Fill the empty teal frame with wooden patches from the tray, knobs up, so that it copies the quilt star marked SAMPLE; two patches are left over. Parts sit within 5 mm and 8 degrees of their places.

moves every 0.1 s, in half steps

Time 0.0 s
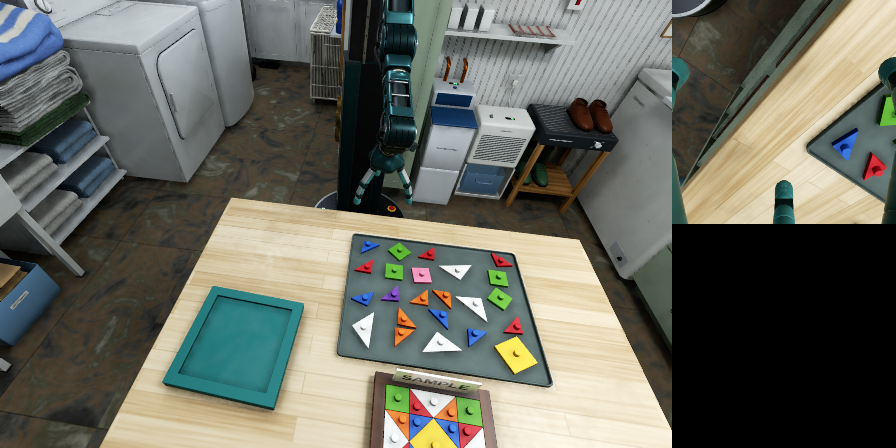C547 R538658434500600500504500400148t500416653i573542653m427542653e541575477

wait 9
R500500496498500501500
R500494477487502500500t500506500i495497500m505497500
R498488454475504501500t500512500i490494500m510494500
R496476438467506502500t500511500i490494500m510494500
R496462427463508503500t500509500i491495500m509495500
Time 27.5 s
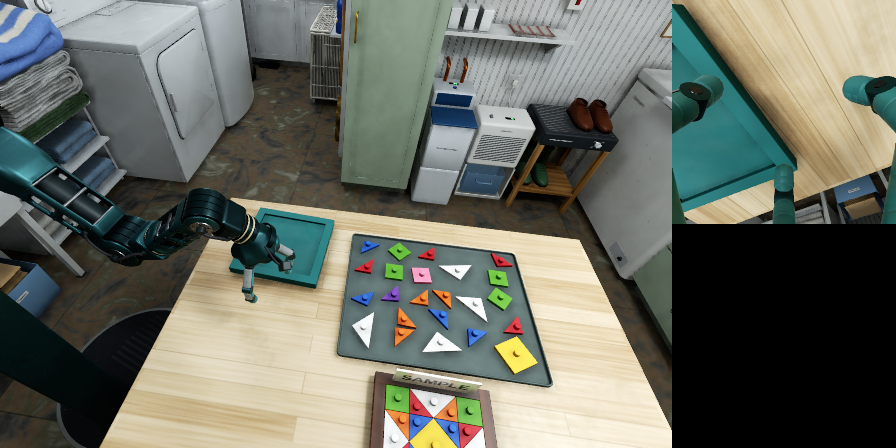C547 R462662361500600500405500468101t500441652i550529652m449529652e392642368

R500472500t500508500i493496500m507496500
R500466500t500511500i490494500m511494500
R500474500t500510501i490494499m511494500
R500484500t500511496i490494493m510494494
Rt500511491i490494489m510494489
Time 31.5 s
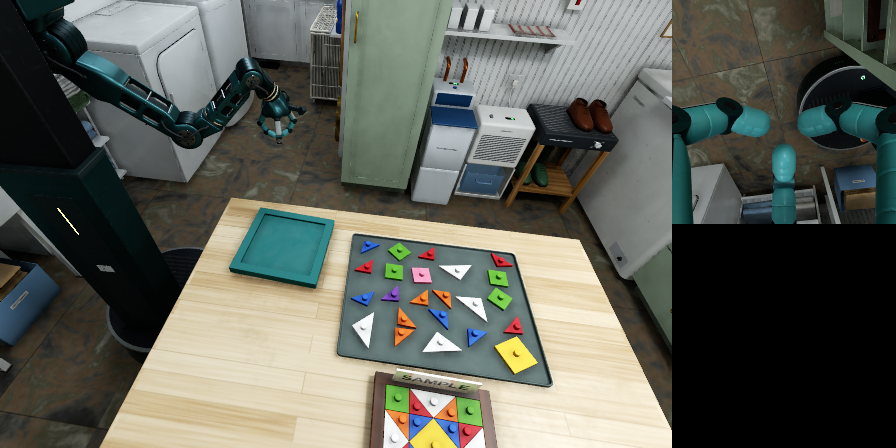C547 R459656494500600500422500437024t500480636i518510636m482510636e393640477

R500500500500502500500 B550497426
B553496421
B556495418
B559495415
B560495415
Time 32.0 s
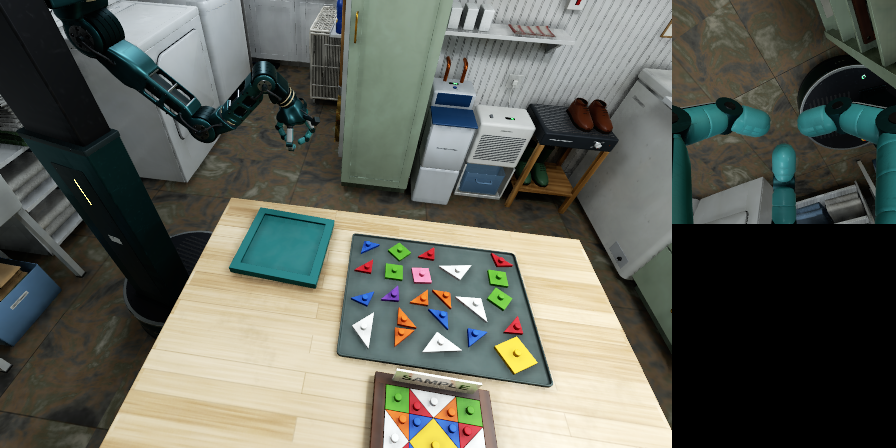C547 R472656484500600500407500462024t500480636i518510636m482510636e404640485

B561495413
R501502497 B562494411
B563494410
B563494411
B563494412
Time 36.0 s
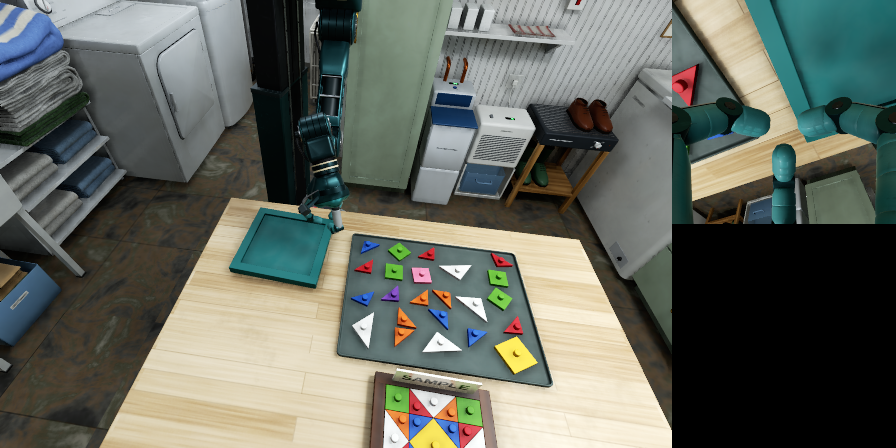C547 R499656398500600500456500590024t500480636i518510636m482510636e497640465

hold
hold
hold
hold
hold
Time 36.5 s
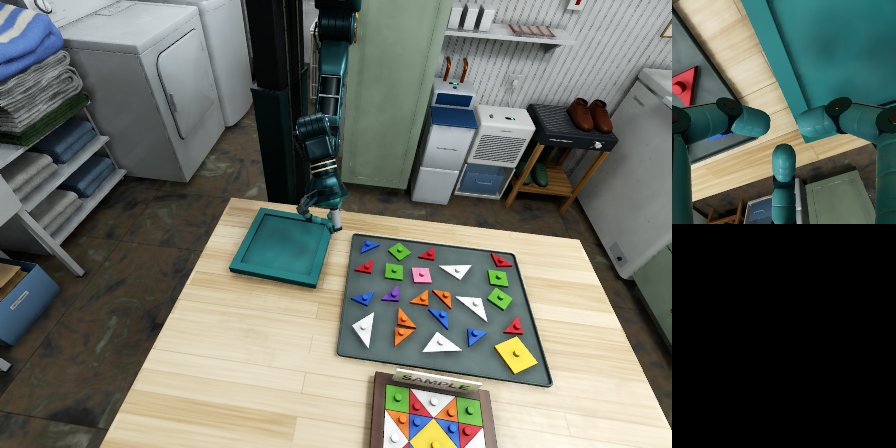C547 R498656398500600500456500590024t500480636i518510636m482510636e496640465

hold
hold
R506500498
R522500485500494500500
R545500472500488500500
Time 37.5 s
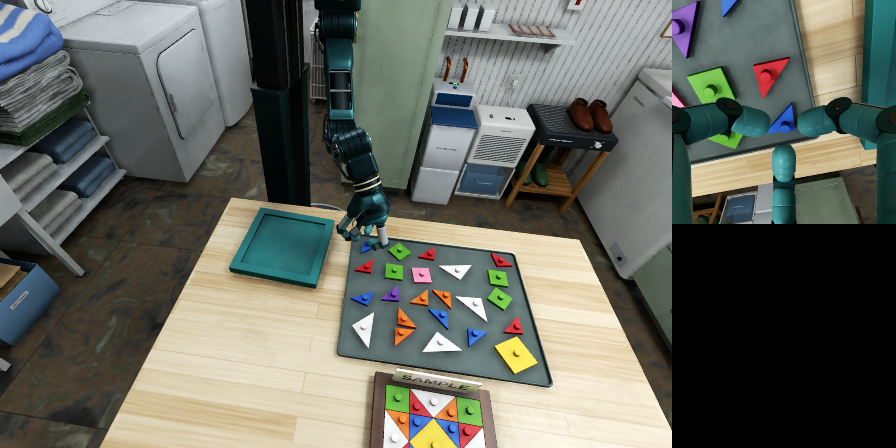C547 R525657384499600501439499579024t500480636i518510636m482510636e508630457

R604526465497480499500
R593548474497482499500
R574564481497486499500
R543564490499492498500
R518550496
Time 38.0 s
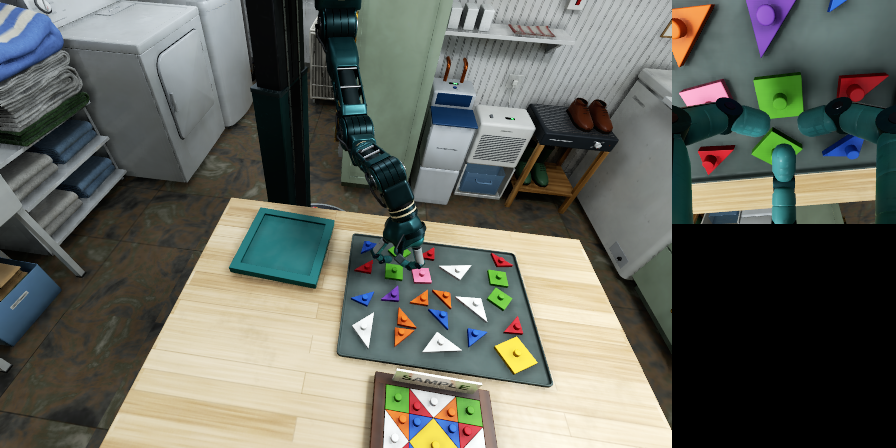C547 R543670379500600501430499571024t500480636i518510636m482510636e518624454

R504530499
hold
hold
hold
R500514500500498500500
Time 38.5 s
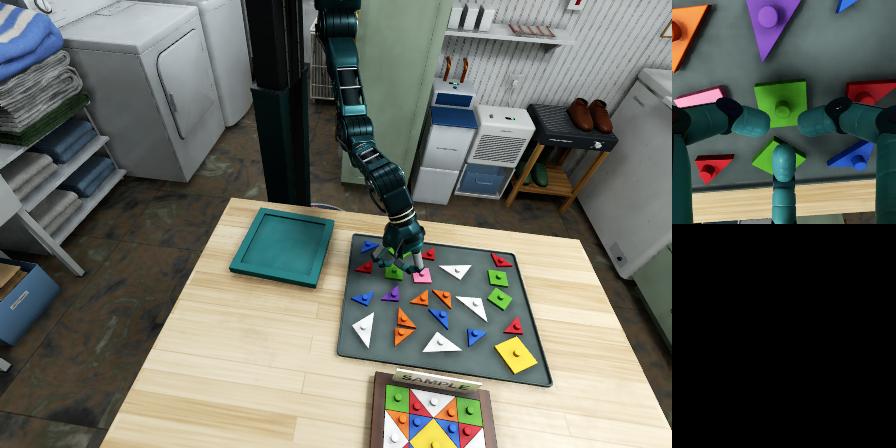C547 R544672379500600500430500571024t500480636i518510636m482510636e518625455

R502526499
R502534499
R500530500498500501500
R500522500
R500514500
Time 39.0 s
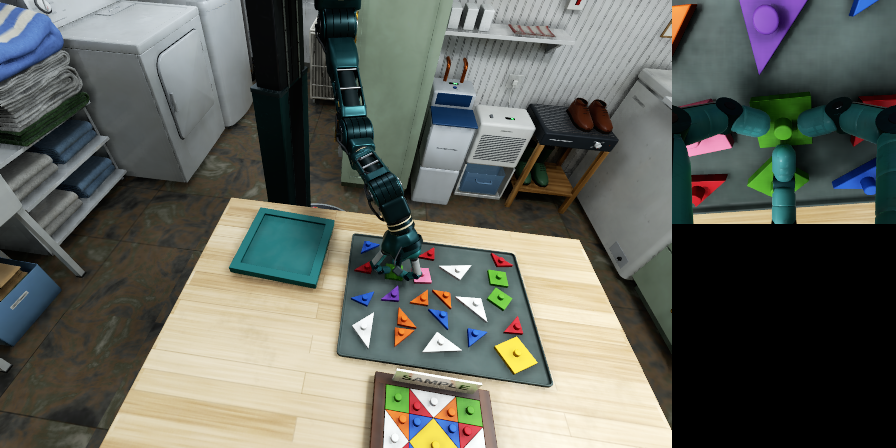C547 R544679378500600500429500570024t500480636i518510636m482510636e518626456

R500508500
hold
R500500500
Rt500503500i498499500m502499500
Rt500505500i496497500m504497500
hold
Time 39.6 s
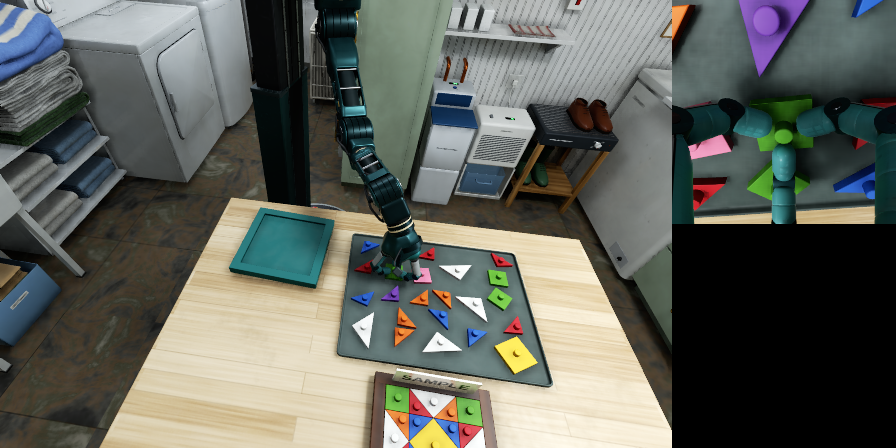C547 R544680378500600499429500570020t500482636i516509637m484509637e518626456

Rt500504500i496497500m504497500
Rt500504500i496497500m504497500
Ri496497500m504497500
Rt500499500i495497500m501500500
Rt500504497i493496495m507496495
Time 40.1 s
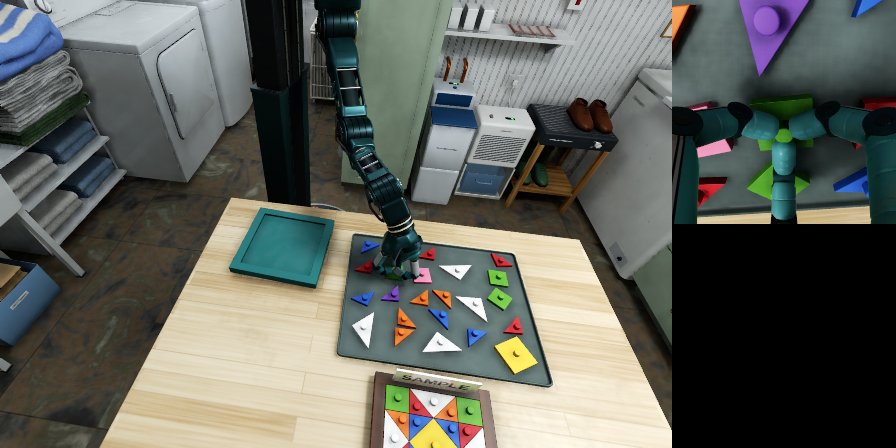C547 R544680378500600499429500570011t500486637i512507637m488507637e518626456

Rt500510493i487492488m514492488
Rt500511492i487492487m515491487
Rt500509494i488493490m513492489
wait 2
R500484500
R496466500
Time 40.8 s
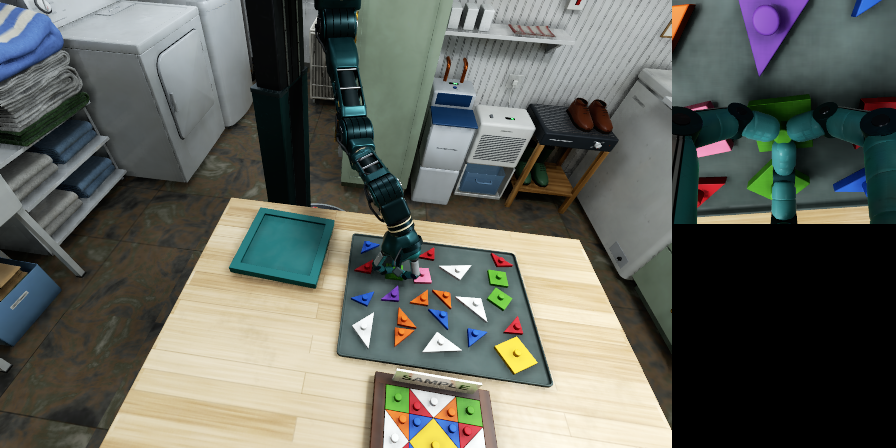C547 R544679379500600500429500570009t500487636i510506636m489507636e518626456

R479440495
R457428493500502500500
R430438490i488493488m514491488
R408460490502502499500t500511493i486492487m516490487
R396482490502502499500t500512491i484491485m517489484
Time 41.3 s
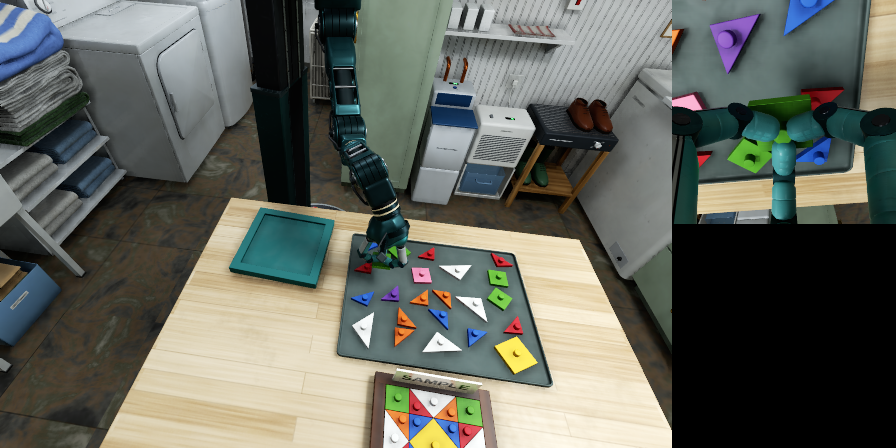C547 R531665377500600499430501571009t500487636i510506636m489507636e511624453

R394490491m517489484
R394498497501502502500m517489484
R394498502501504502500m517489484
R394502508
R395506510500504500500
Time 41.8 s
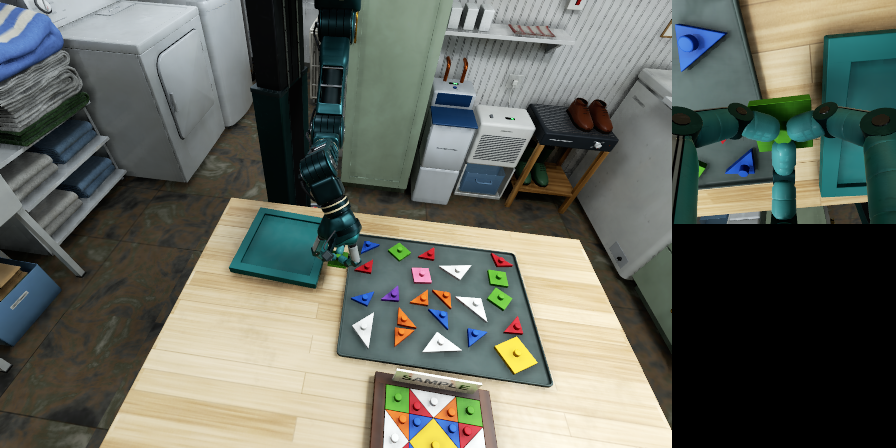C547 R503664376500600500431500573009t500487635i510506636m489507636e497624453

R401516514
R411524514
R440530512
R466528506
R488520502
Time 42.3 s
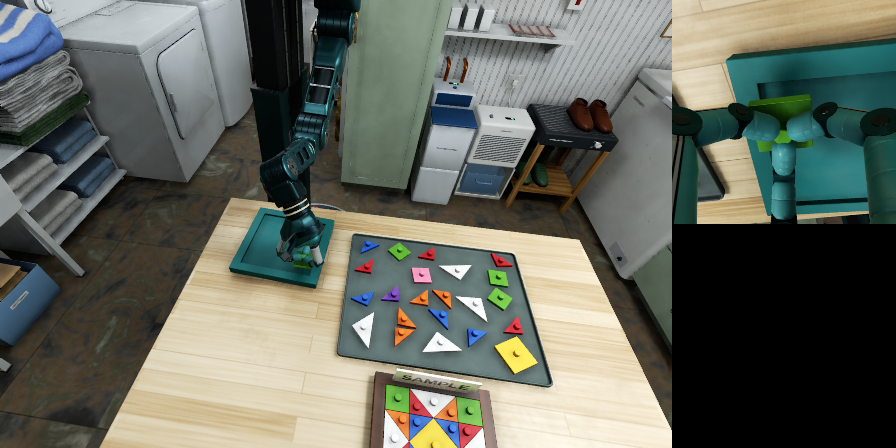C547 R484670379500600500432500574009t500487635i510506636m489507636e487625455

R498506501500502500500
hold
Rm517489484
R500502500m517489484
R497508499m517489484
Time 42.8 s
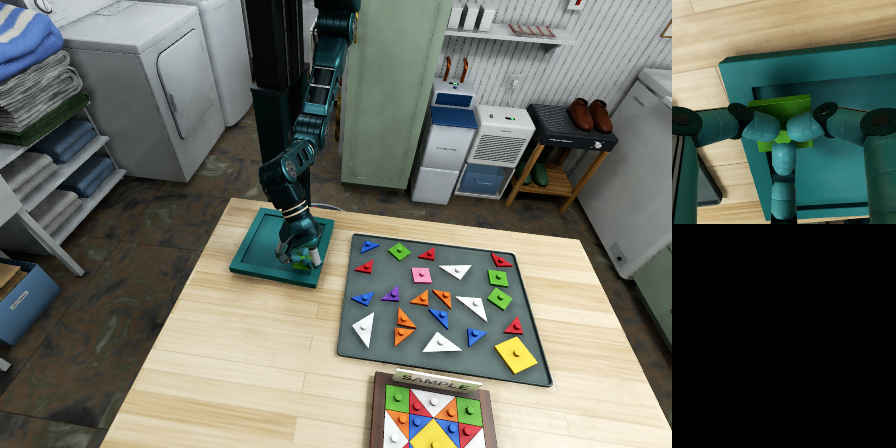C547 R484671379500600500433500574009t500487635i510506636m489507636e487626456

R497514499500502500500t500512492m517489484
R497514499m517489484
R500514500m517488484
R500512500m517488484
R500512500m517488484
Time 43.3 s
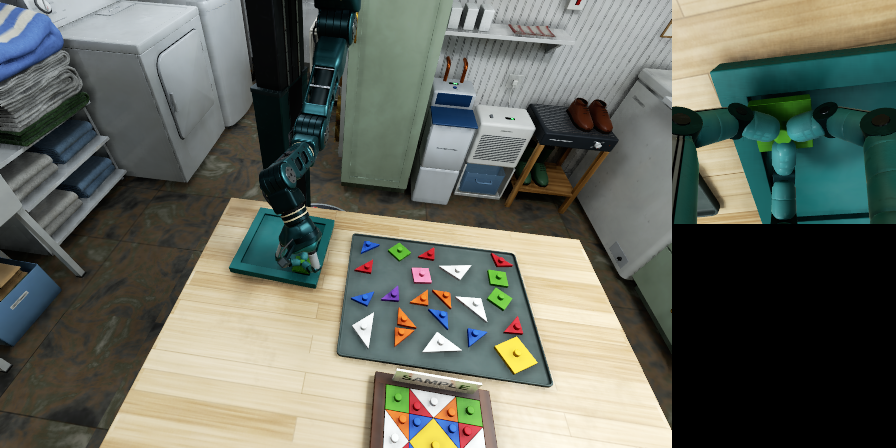C547 R484675379500600500434500575009t500487636i510506636m489507636e487626456

R502510499m517488484
R502508499m517488484
R502508499m517488484
R501506497m517488484
Rm517488484
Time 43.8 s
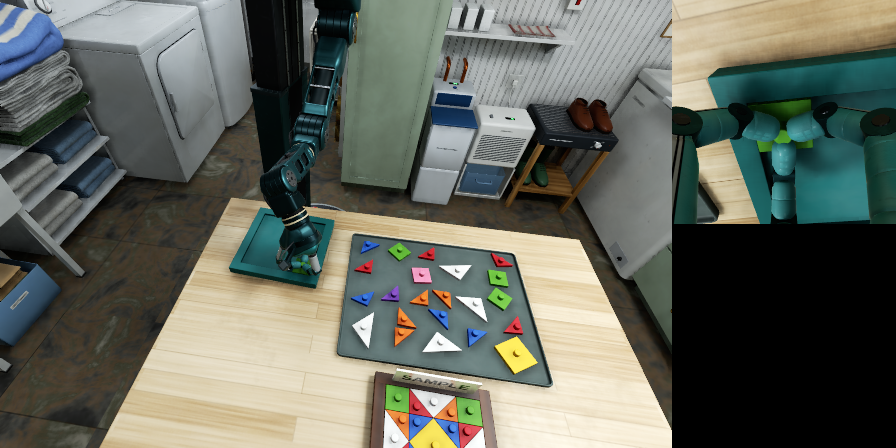C547 R484677379500600500434500575009t500487636i510506636m489507636e487626456

Rm517488484
Rt500512491i483490484m518488483
Rm518488483
Rt500509494i487492489m514490488
Rt500503498i495497497m505496497
R500498500t500499500i501500500m499500500
Rt500498500
Rt500498500i502501500m498501500
R500498500t500498500i502501500m498501500
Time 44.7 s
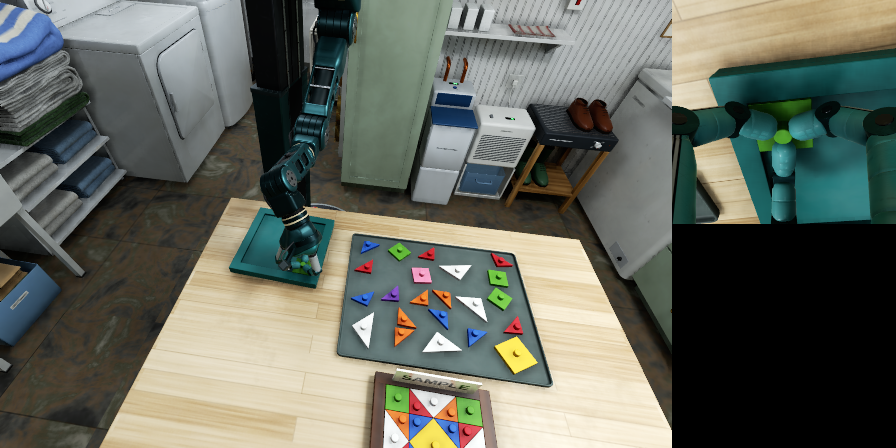C547 R484677378500600500434500575012t500485636i512507637m487507637e487626456

Rt500495500i506504500m495503500
hold
hold
hold
hold
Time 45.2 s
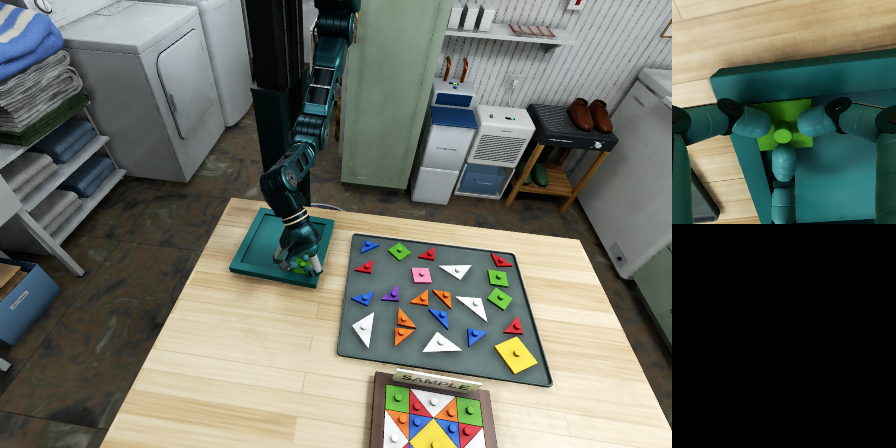C547 R484676378500600500434500575024t500480636i518510637m482510637e487626456

R503478501
R511458502
R542446503500494500500
R577450505500488500500t500500501
R602464511500484500500
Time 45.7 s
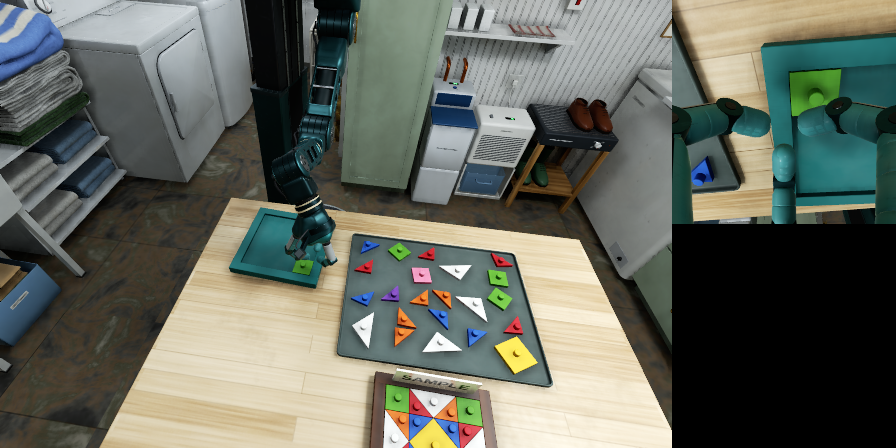C547 R494666379500600499430501571024t500480636i518510637m482510637e491626455

R611482516501484502500
R610494520503484501500
R609498523502484499500
R609500527499484498500
R609500534500484500500
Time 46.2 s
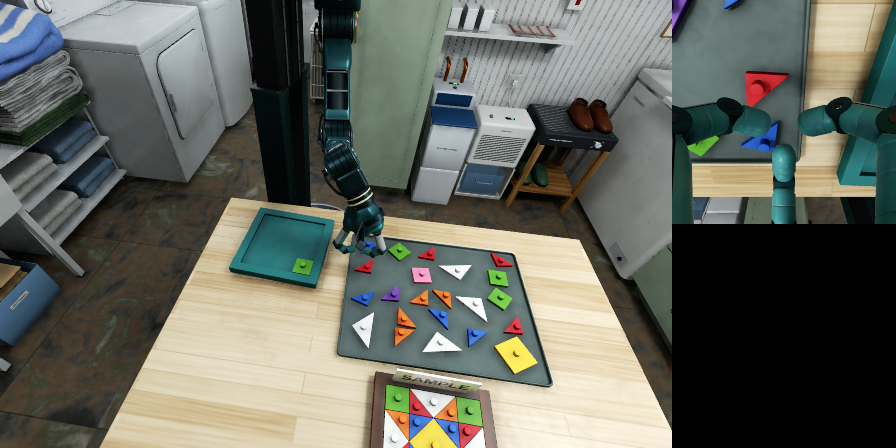C547 R523665385500600499420500560024t500480637i518510637m482510637e505630457

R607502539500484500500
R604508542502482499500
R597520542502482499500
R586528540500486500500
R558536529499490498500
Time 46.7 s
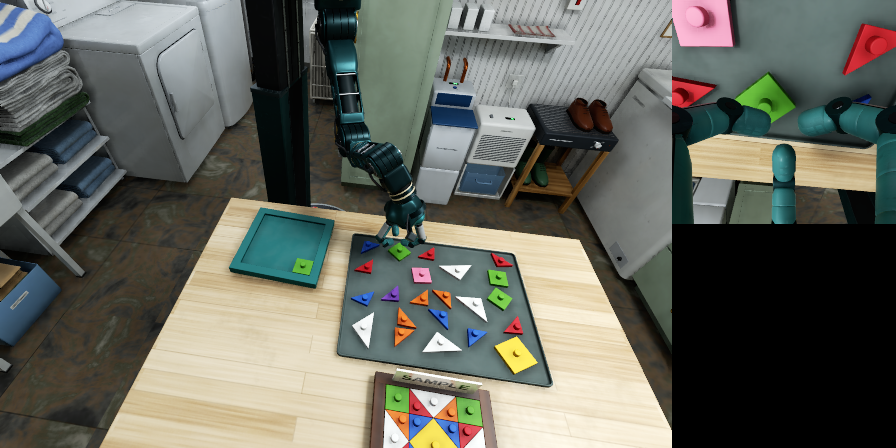C547 R547669395499600500413499549024t500480637i518510637m482510637e517635463

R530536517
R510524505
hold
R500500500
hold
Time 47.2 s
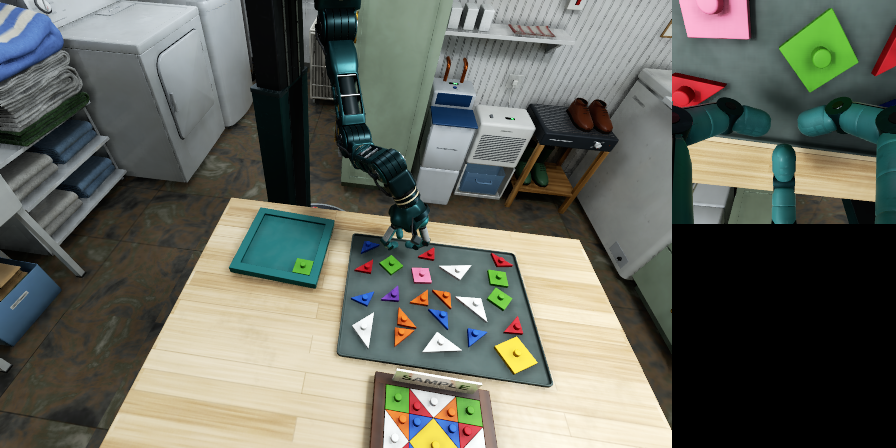C547 R549673396500600500412500548024t500480637i518510637m482510637e519638465

hold
R500496500
R497482497
R494464489500502500500
R483458466500506500500
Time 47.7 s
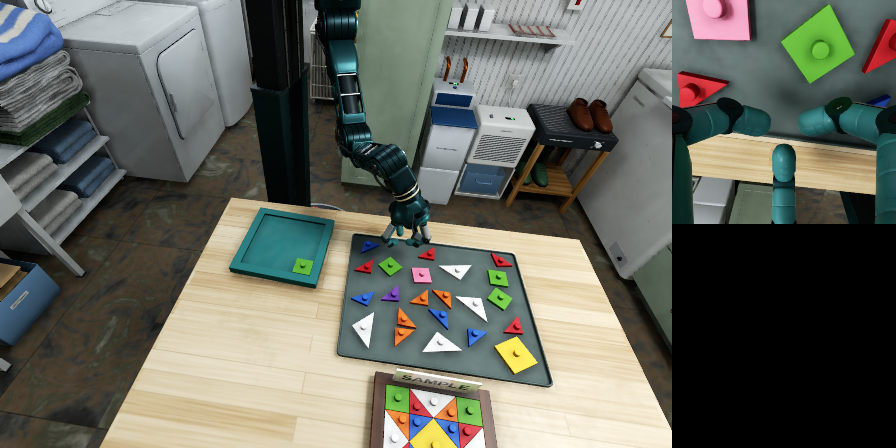C547 R549668395500600500412500548024t500480637i518510637m482510637e519636464

R471466445500510500500
R466498438500512500500
R469528447500512500500
R482540468
R493534488
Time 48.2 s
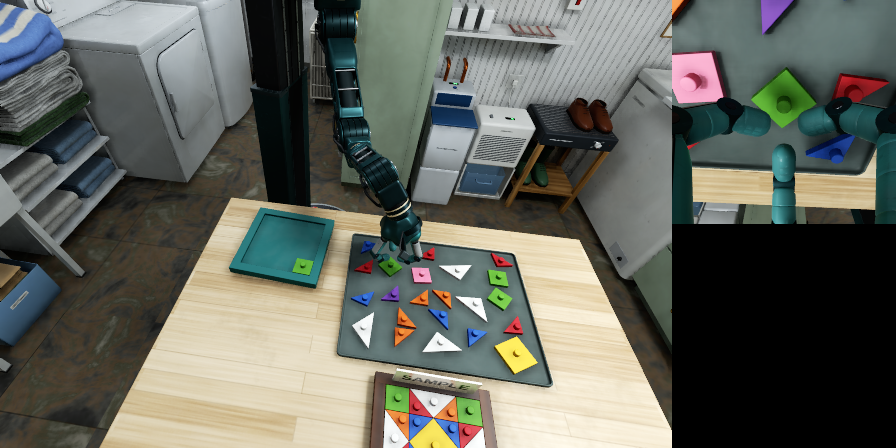C547 R542671383500600500417500555024t500480637i518510637m482510637e516627456

R499520498
hold
hold
R500512500
R500526500
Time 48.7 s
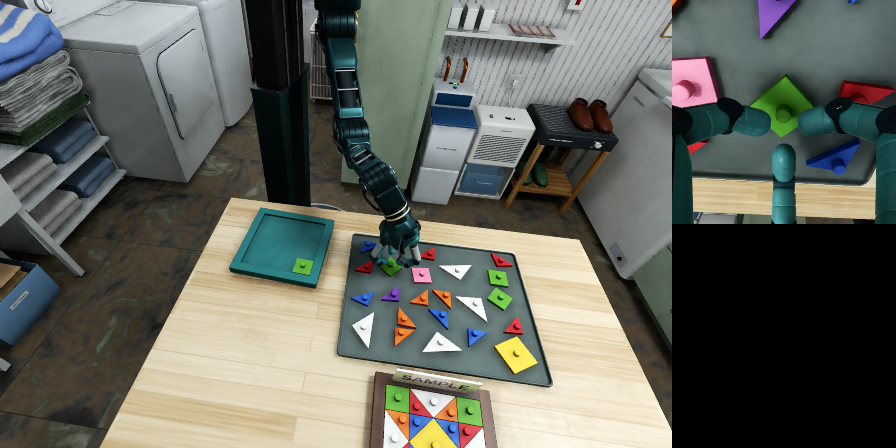C547 R542674383500600500417500555024t500480637i518510637m482510637e516628457

R501532502
R501528502
R500522500
R500516500
hold
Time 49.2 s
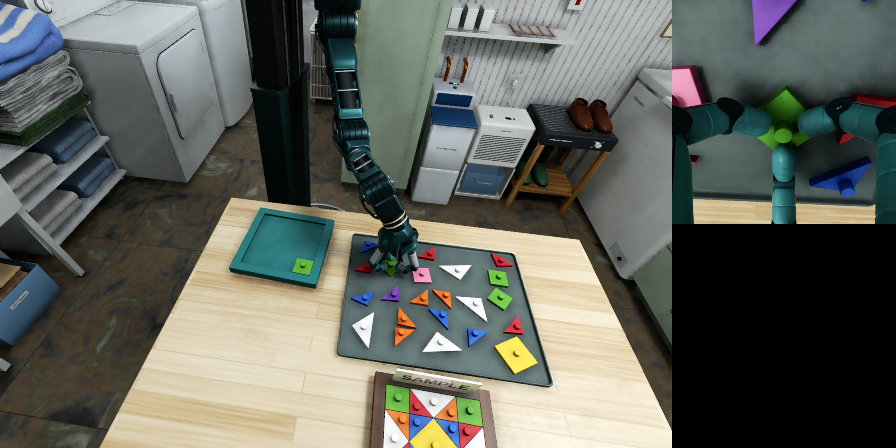C547 R542680383500600500417500555024t500480637i518510637m482510637e516629457

hold
hold
Rt500505500i495497500m505497500
hold
Rt500505500
Rt500504500i495497500m505497500
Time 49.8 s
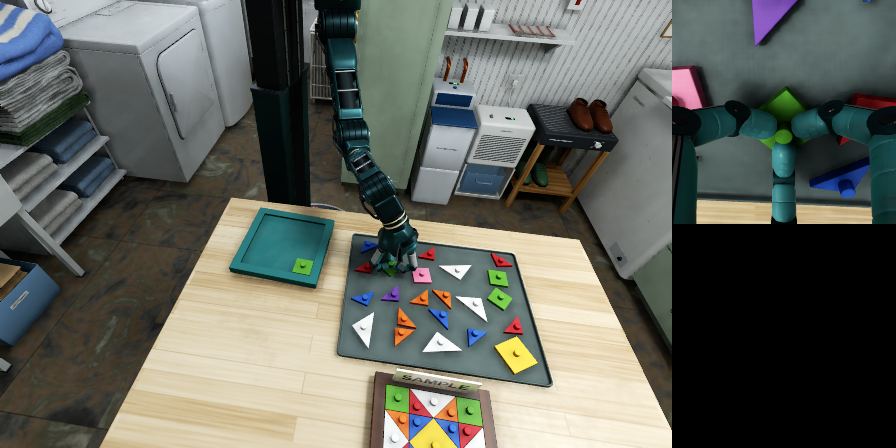C547 R542680383500600500417500555014t500485637i513508637m487508637e516629457

Rt500504500i495497500m505497500
Rt500504500
Rt500502497i496497496m505497496
Rt500508493i489493489m512493489
Rt500513489i483490483m518490483
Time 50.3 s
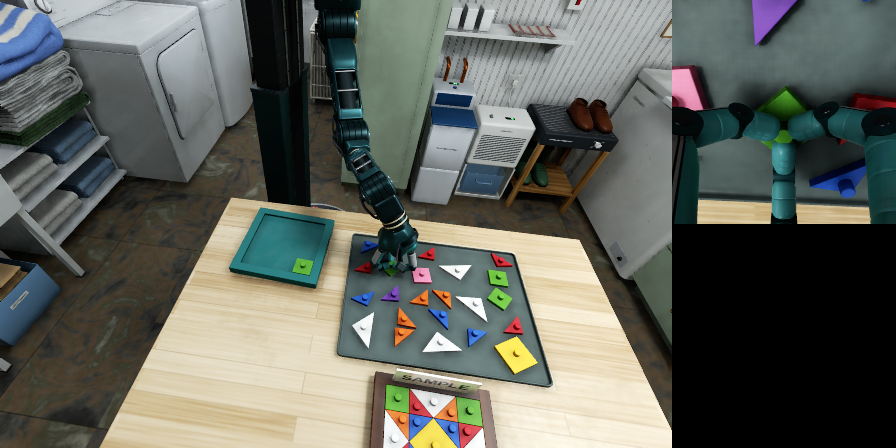C547 R542680383500600500417500555009t500487636i511506636m489506637e516629457

Rt500513490i482490483m518489483
hold
hold
R498480501
R494460502500502500500
R473436508500512500500
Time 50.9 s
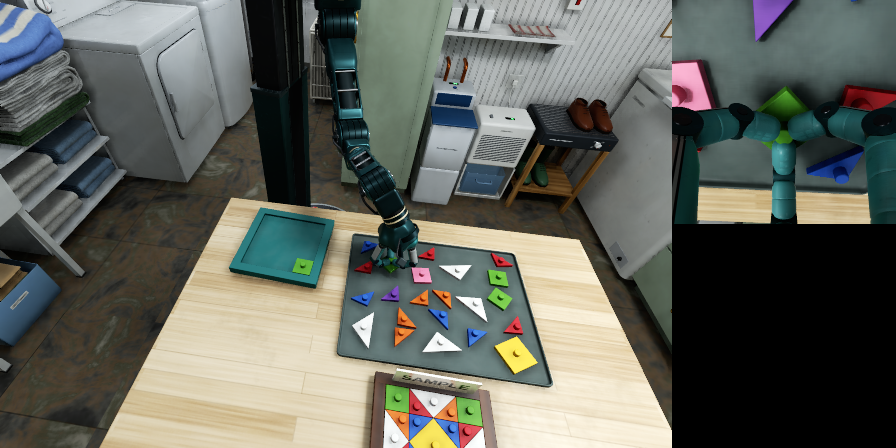C547 R541675383500600499417500556009t500488636i511506636m489506637e515629457

R449426517500522500500
R424440526500532500500
R413466535503538501500
R407488542503542501500
R409496543503542501500
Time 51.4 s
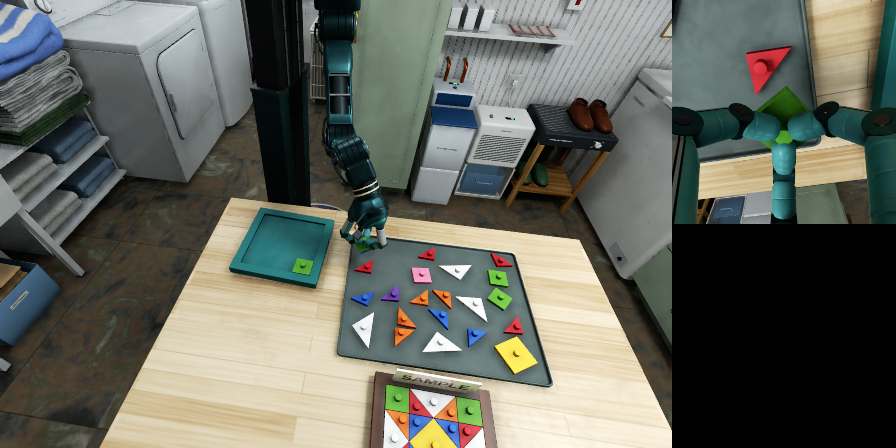C547 R521664391500600499438501579009t500488636i511506636m489506637e508637462

R411500548502542499500
R415500551500542500500
R416502555501542502500
R421504556503540501500
R426512558503538501500
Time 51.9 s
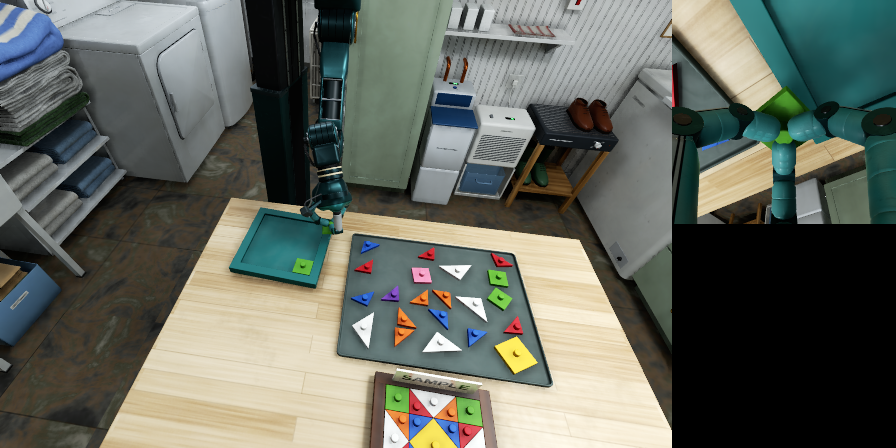C547 R500665405501600499470501595009t500488636i511506636m489506637e499646473

R433522555501536502500
R452532544501528502500
R471534526501518502500
R487524511
hold
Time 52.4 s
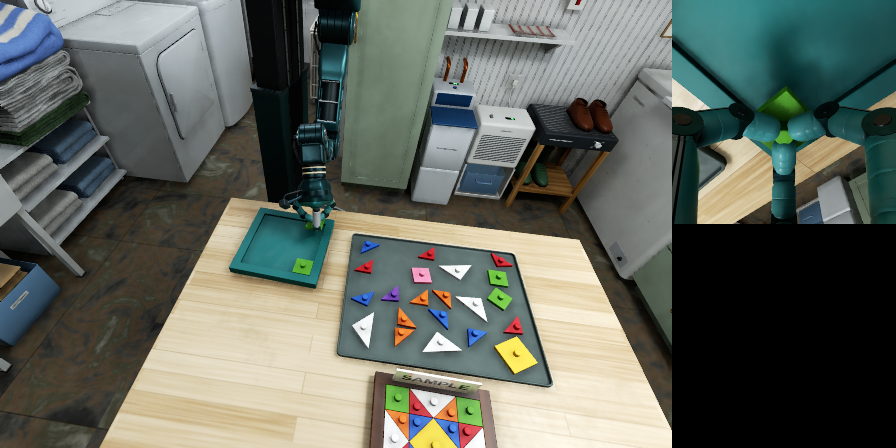C547 R491671413500600499488500599009t500488636i511506636m489506637e497653483

hold
hold
R503506501502500499500
R503514501
R500518500
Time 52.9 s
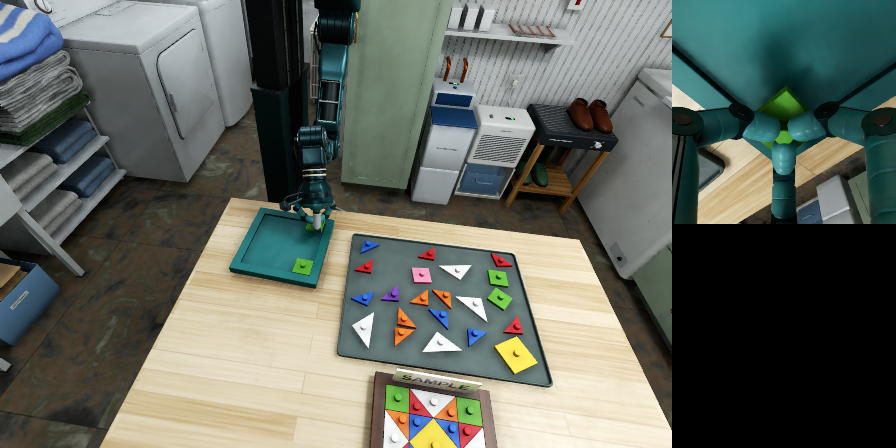C547 R491673413500600501488499599009t500488636i511506636m489506637e497653483

R500514500
R500512500
R500512500
R501510502
R503508501
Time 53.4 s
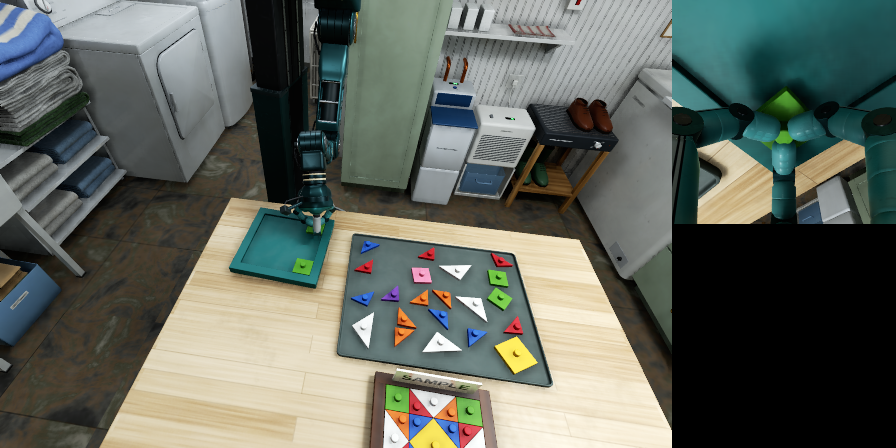C547 R491676413500600501488499599009t500488636i511506636m489506637e497654485

R503506501
R503506501
hold
hold
R501500502t500509493i486492488m515491487
R501498502t500503498i495497496m506497496
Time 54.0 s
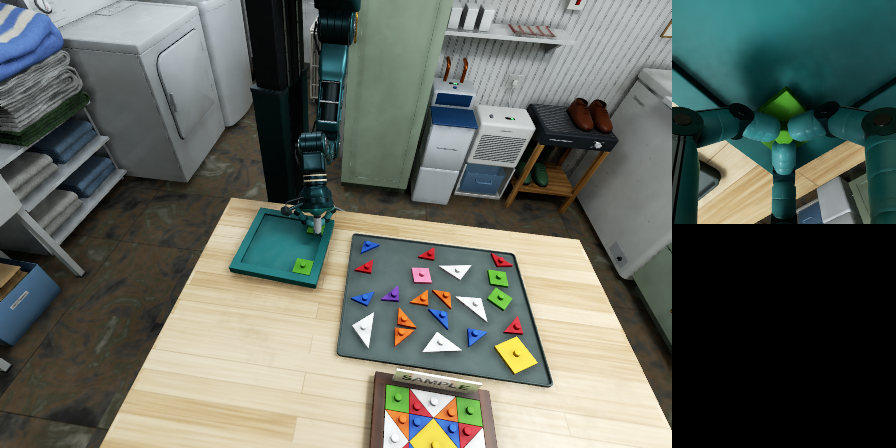C547 R491677413500600500488499599009t500488636i511506636m489506636e497654485

Rt500499500i501500500m499500500
R500498500t500498500
Rt500498500i502501500m498501500
R500498500t500498500i502501500m498501500
Rt500495500i505503500m495503500
Rt500495500
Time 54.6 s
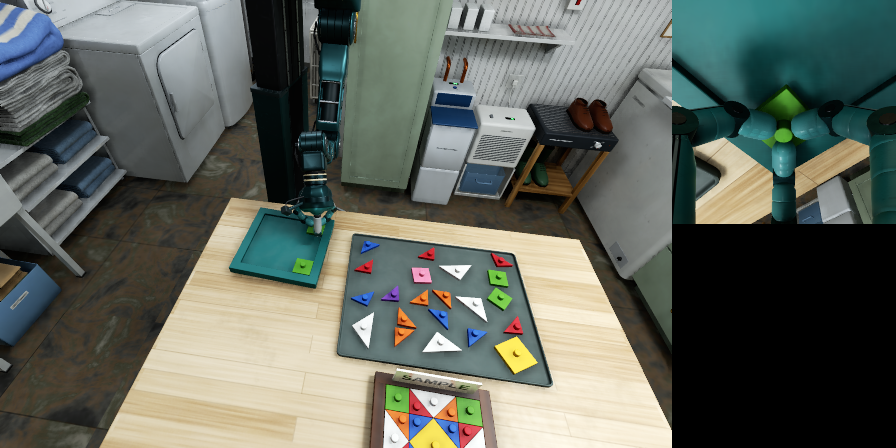C547 R491677413500600501488499599016t500484636i514508637m486508637e497654485

hold
hold
R502478499
R506456493500498500500
R527444469499486498500
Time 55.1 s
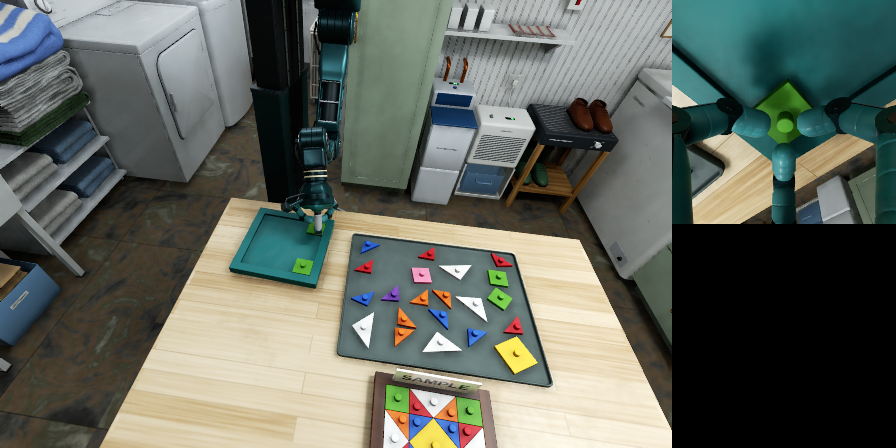C547 R492672412500600500487500599024t500480636i517510637m483510637e497653483

R551450442499476498500
R570464424500468500500
R579480421500466500500
R586492423500464500500
R588498428498464501500
